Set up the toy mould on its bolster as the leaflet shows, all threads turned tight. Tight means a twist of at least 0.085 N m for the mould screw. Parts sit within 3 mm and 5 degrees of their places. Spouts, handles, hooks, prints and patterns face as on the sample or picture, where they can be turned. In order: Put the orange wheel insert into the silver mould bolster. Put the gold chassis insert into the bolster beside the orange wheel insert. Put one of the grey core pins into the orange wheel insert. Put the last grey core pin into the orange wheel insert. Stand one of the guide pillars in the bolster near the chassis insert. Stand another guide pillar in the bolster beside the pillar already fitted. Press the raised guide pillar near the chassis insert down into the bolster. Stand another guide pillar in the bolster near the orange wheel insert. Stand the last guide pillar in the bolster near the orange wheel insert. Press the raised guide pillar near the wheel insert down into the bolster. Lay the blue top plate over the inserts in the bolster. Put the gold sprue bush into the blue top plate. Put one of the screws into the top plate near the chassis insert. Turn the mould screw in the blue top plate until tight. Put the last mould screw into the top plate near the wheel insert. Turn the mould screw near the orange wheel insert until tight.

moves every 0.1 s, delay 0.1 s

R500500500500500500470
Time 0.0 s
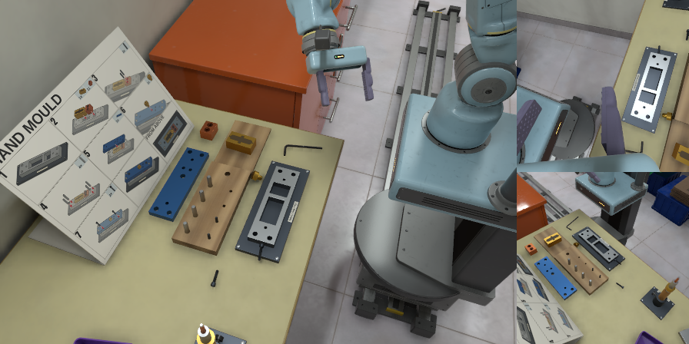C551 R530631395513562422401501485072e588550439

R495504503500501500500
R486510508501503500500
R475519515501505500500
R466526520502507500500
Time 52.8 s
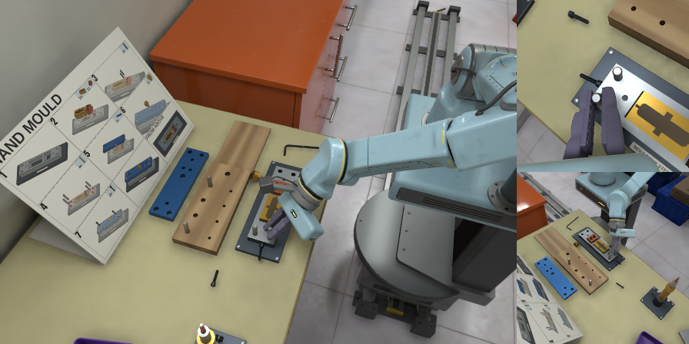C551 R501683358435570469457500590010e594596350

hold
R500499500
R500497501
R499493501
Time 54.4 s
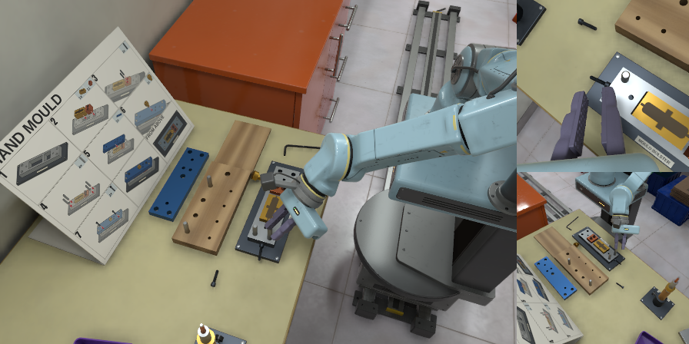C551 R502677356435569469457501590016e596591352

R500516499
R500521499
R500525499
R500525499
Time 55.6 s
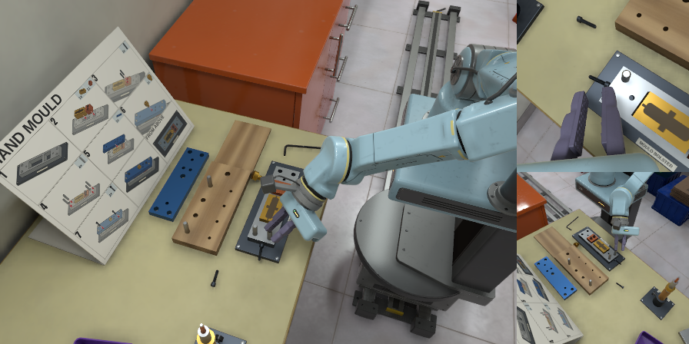C551 R502678356435570469457500590016e596591352

hold
hold
R494500507500500500504
R486500516e484503503
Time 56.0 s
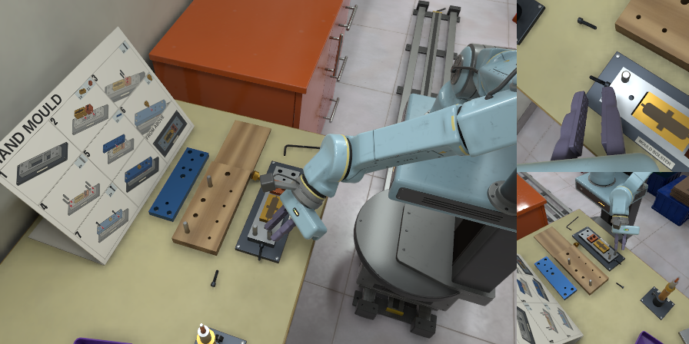C551 R501678357436570469457500590017e595590353

R477500526e474504507
R471500532
R468500535
R468500535
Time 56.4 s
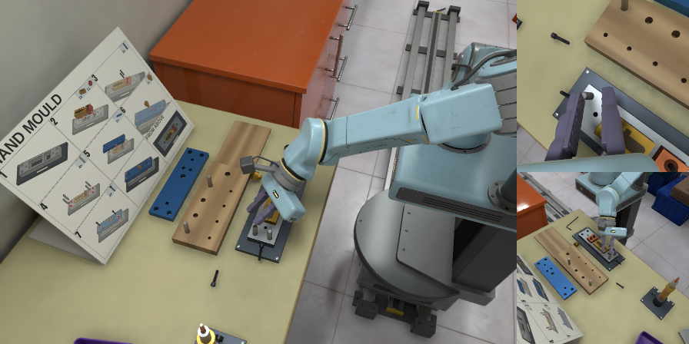C551 R490677370436570469457500590020e581592358

R469499535500500499500
R469499535
R468499535e466506521
R469500534e469508520
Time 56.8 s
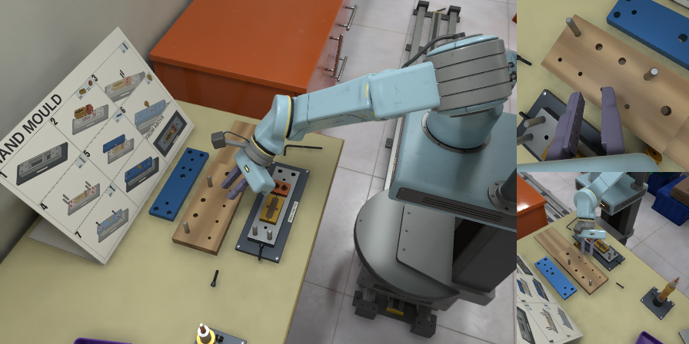C551 R476677385436571469457501590020e566593367

R475500528
R483500520
R491499510
hold
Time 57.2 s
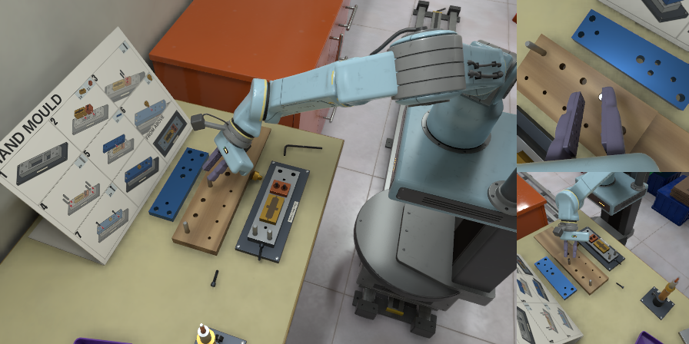C551 R468677394436571469457501590020e558595374

hold
hold
R500506500
R501513499501500500500
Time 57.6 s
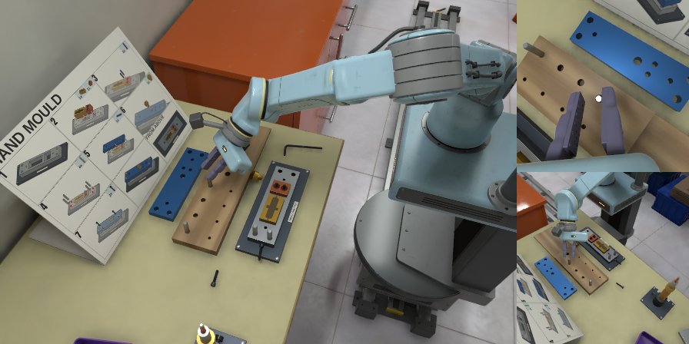C551 R468678394436571469457501590020e557595373

R501517499
R501516498
R501513499
R501508498
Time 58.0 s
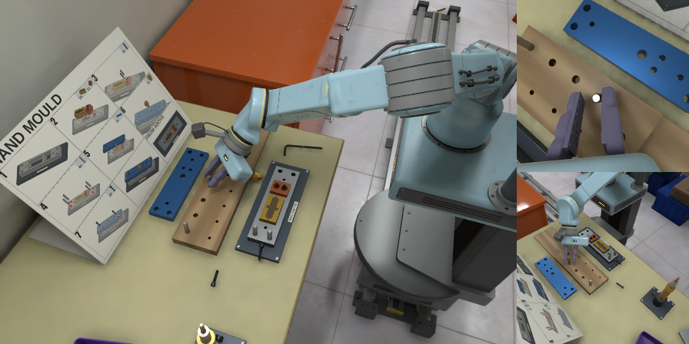C551 R468684393436571470457500590020e556600372

R501504499
hold
hold
R500500500500500500480
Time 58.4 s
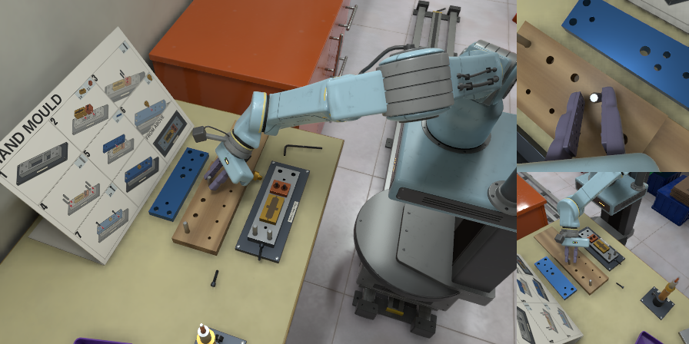C551 R469685393436571470457500590020e556601371

hold
hold
hold
hold
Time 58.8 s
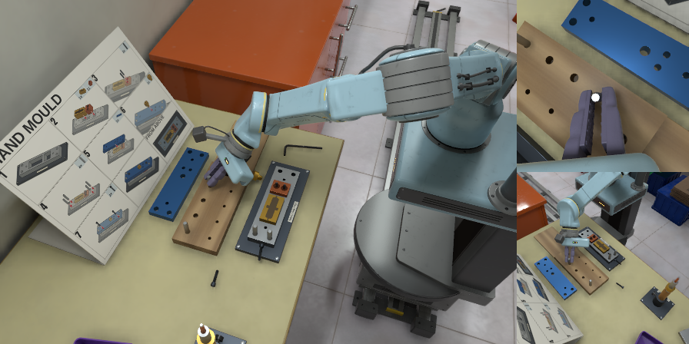C551 R469685393436571470457500590008e556601371

hold
hold
hold
R500495500
R500491500
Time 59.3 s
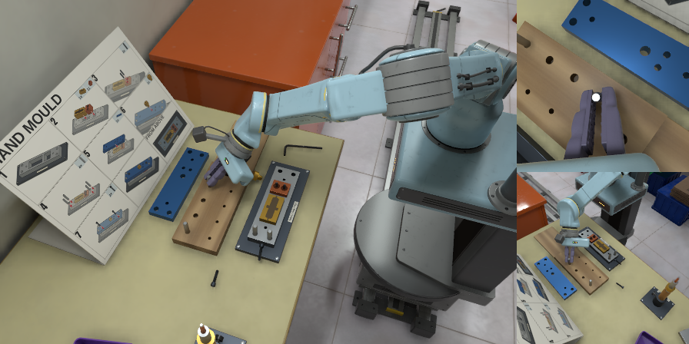C551 R469685393436571470457500590008e556600371

R500486500
R501485501e506489502
R510487502e509489500
R522494505e512489497
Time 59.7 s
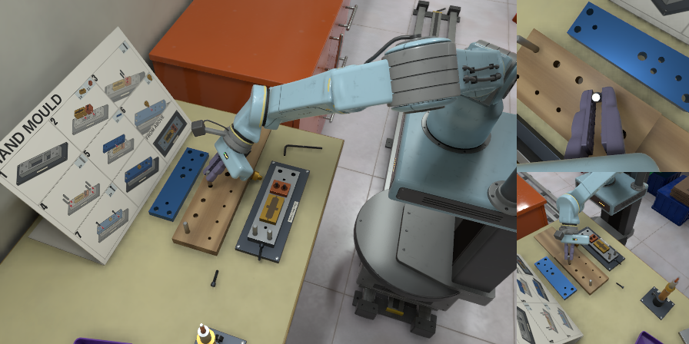C551 R469679393436571470457500590008e559595372

R536497508e516485496
R546497511e519482497
R551496511e521481498
R550497511e520482499
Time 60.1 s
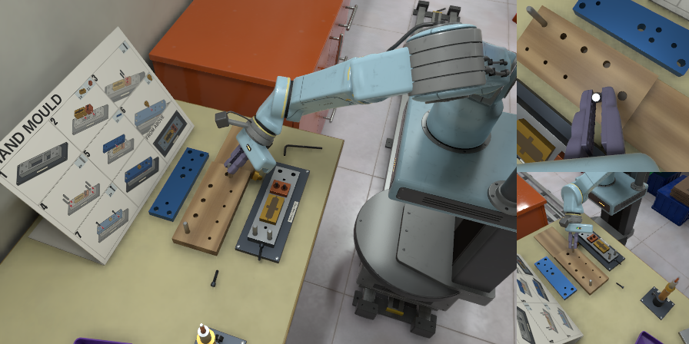C551 R486678397436571470457500590008e567588371

R549498511e518484500
R545499510e515487501
R532502507e508494500
R518505505e502500499
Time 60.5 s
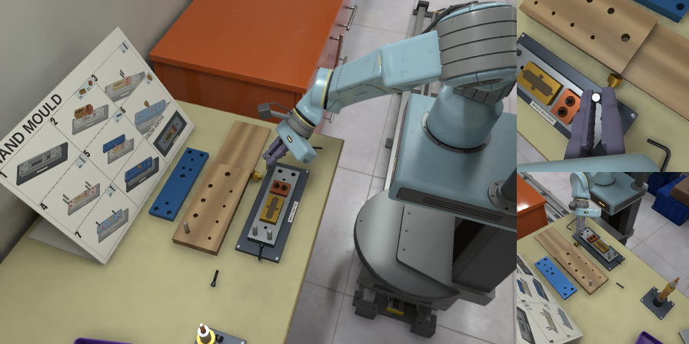C551 R506677401436571470457500590008e573583371

R506507502e498504498
R502505500e497505498
R500503500e498503499
Re499501500
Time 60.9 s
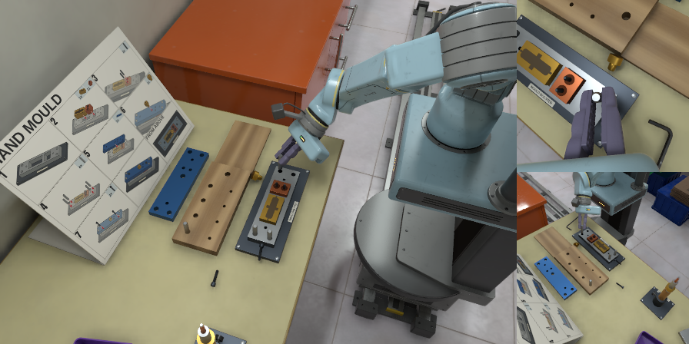C551 R509679402436571470457500590008e572584370

hold
hold
R500501500
R500503500499500500500
R500505499
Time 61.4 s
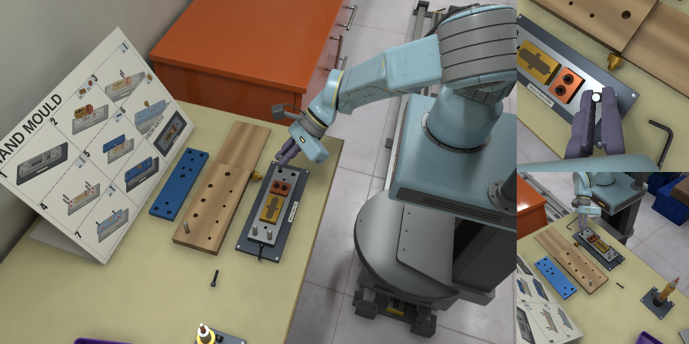C551 R509680402436571470457500590008e572585370

R500506500
R500506500
R500505500
R500505500
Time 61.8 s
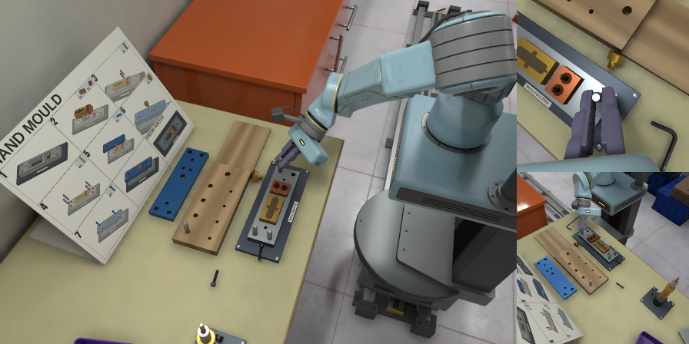C551 R509682402436571469457501590008e570587369

R500507500
R500508500
R500509499
R500510499
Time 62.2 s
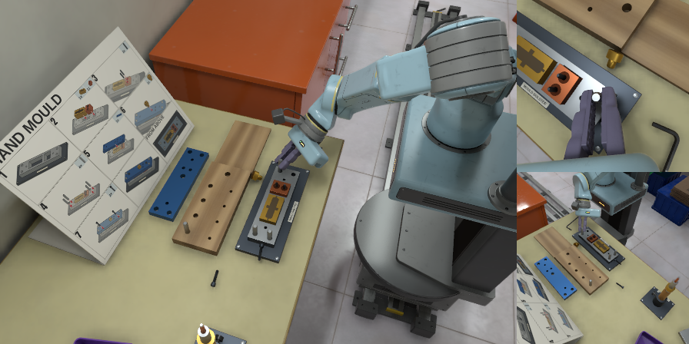C551 R509683402436570469457501590008e569589369

R500511499
R500510499
R500510499
R500510499
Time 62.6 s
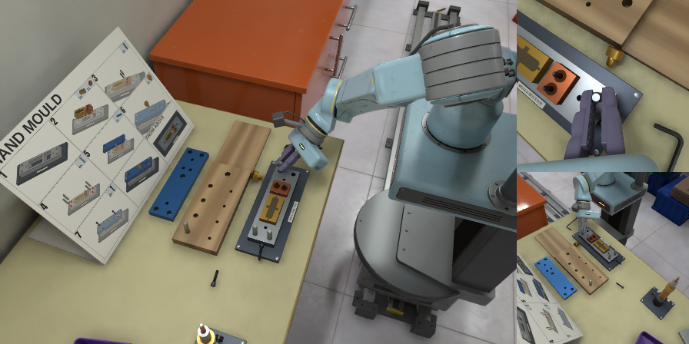C551 R509685402435570469457501590008e568590368

hold
R499501500
hold
R500501500500500500500
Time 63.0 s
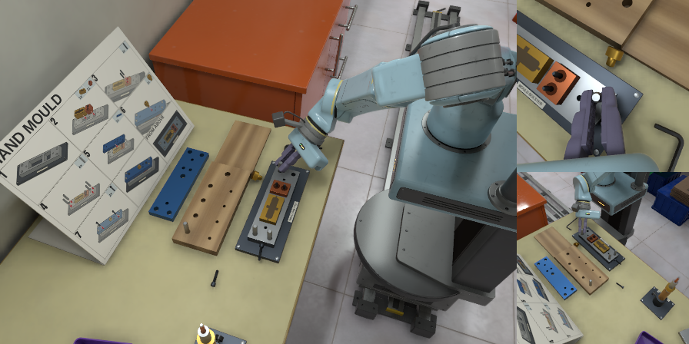C551 R509685402436570469457501590008e568590368

hold
hold
hold
R500501500501500499510
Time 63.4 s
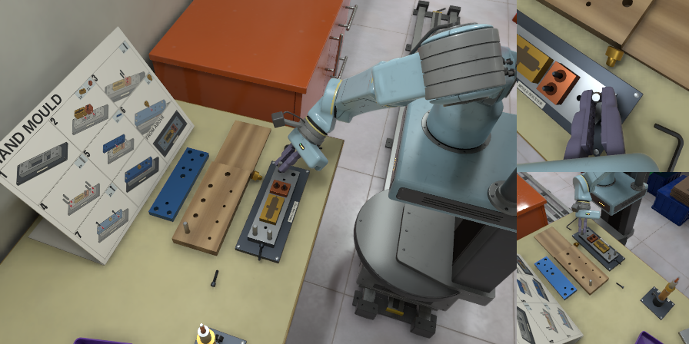C551 R509685402436570469457501590008e568590368

R500501500501500499508
hold
hold
R499499500
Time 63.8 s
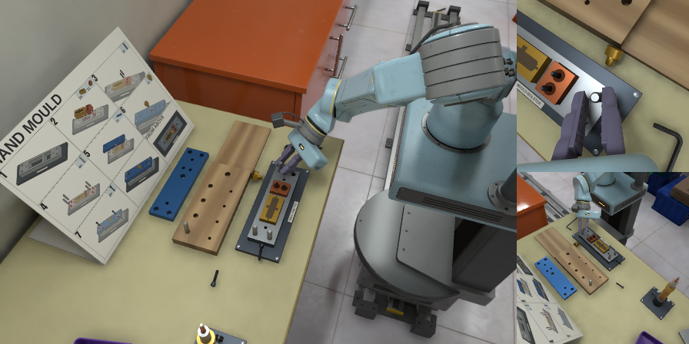C551 R509685402436571470457500590016e568590368

hold
R499498501
R500499501
hold
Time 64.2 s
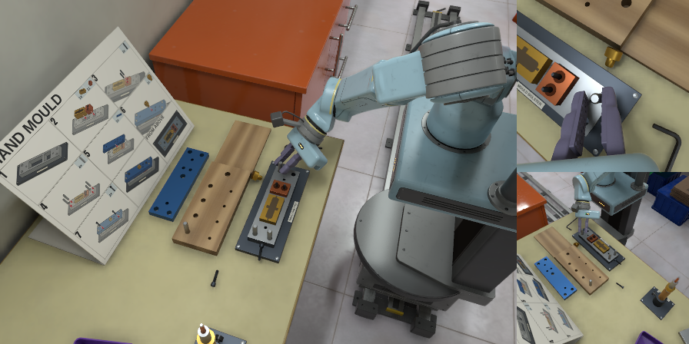C551 R508685403436571469457500590016e568589369

hold
hold
R500495500
R500490500
R500485500
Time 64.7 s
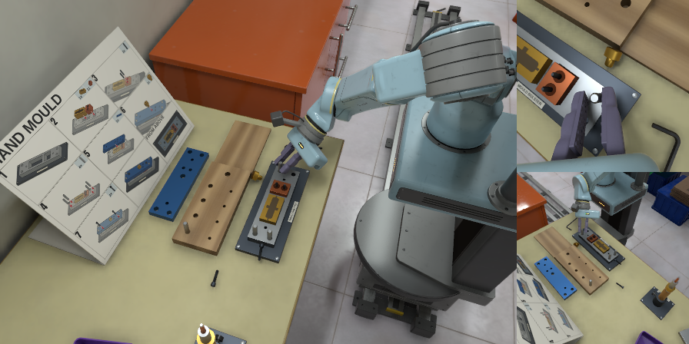C551 R508683403436571469457500590016e569587370

R498483499500500500504
R492487494
R483495487
R473500479
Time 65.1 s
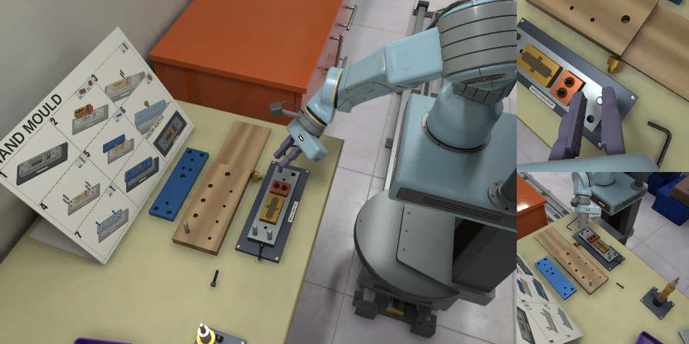C551 R506678401436571469457500590020e573583371

R466500473499500501500
R462500470e497514489
R461499470e496515490
R461499470
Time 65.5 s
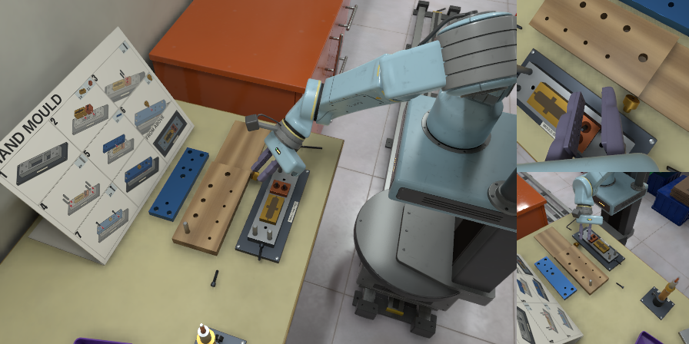C551 R491678389436570469457501590020e572588367

R461499470
R462499471500500501500
R461499470
R461499471
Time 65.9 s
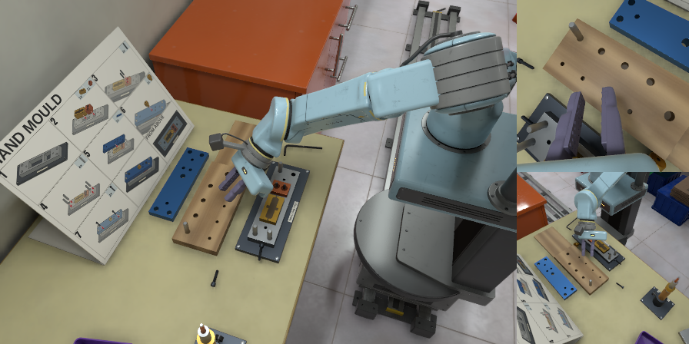C551 R474677376436570469457501590020e567594366

R463499472e485517500
R470500477500500501500
R479500483
R488499492
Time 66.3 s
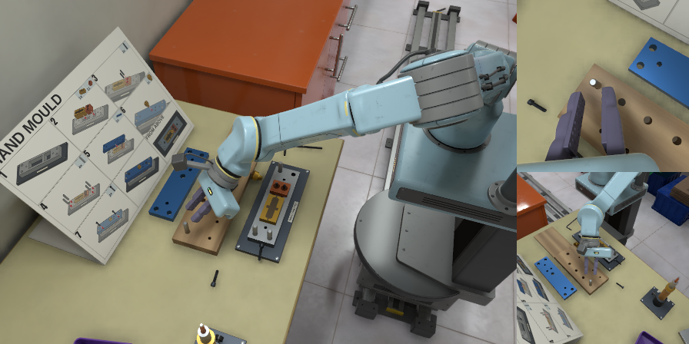C551 R460677365435569469457500590020e561600366

hold
hold
hold
R500506500
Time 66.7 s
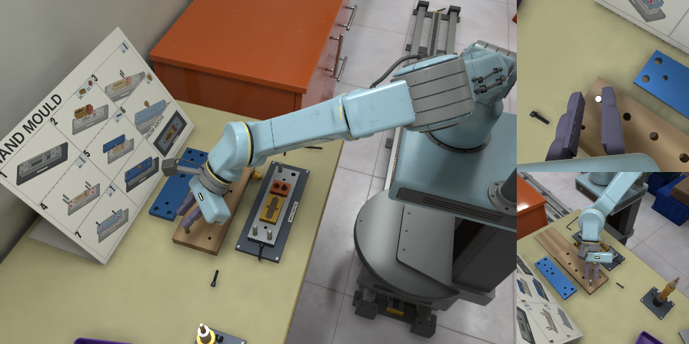C551 R458677364435569469457500590020e561601366

R501513499499500500500
R501517498
R501516498
R501513498
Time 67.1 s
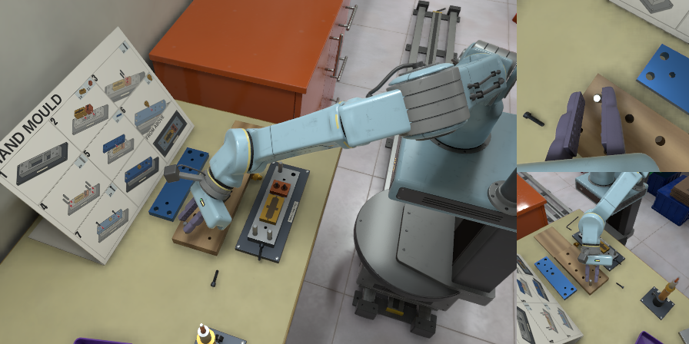C551 R458683363435569468457501590020e560605365

R501508498
R501504499
hold
hold
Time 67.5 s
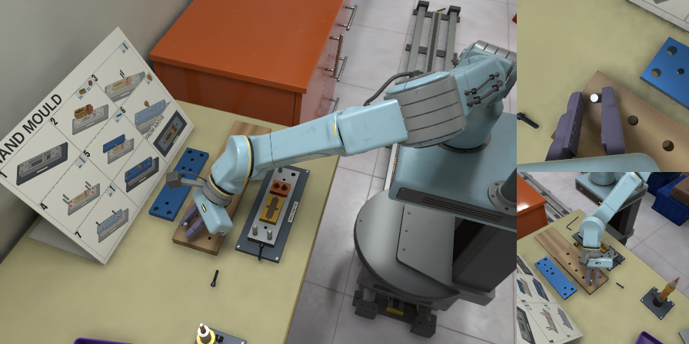C551 R458685363435569468457501590020e559606364

R500500500500500500480
hold
hold
hold
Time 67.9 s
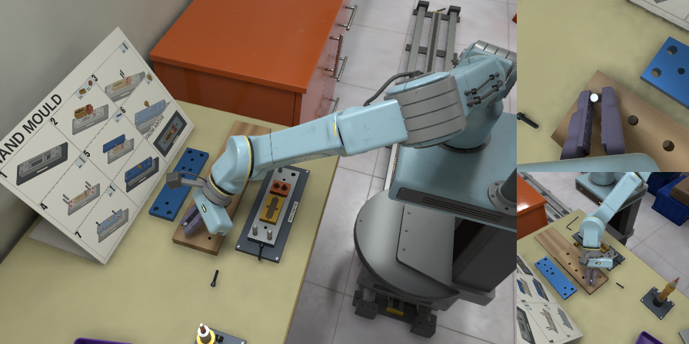C551 R458685363435569468457501590009e559606364

hold
hold
hold
hold
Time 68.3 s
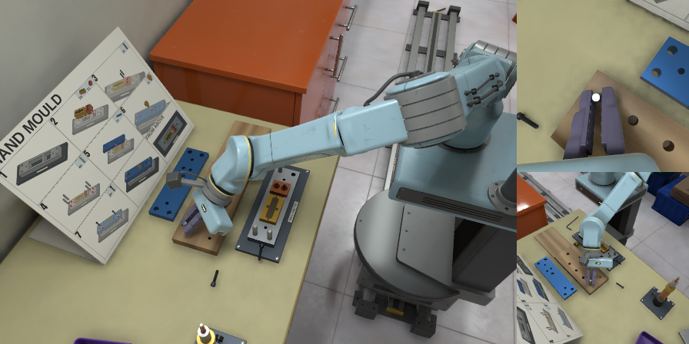C551 R458685363435569468457501590008e559606364

R500496500
R500491500
R500486500
R502484501
R510488506500498500500
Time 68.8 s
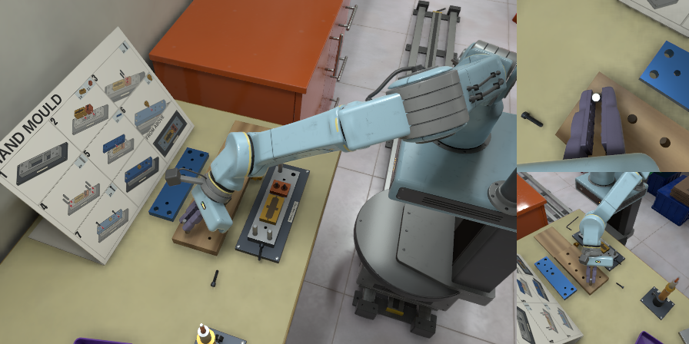C551 R458681363435569468457501590008e561602366

R520495513500497500500e510488499
R532498521500496500500e514486498
R542498527500495500500e515481501
R546497530500494500500e514478504
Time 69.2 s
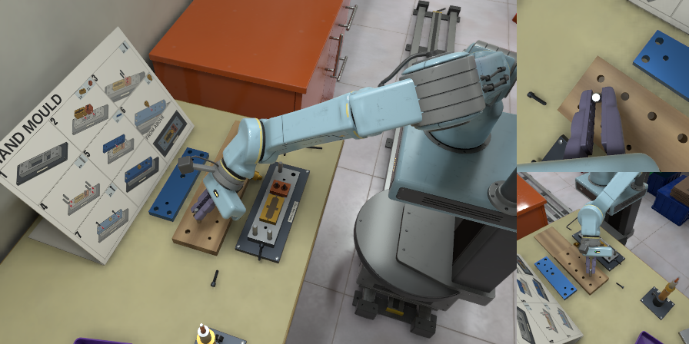C551 R469678370436569465453501588008e566595365

R546498530500494500500
R546499529500494500500
R548498530500493500500
R547498530500493499500
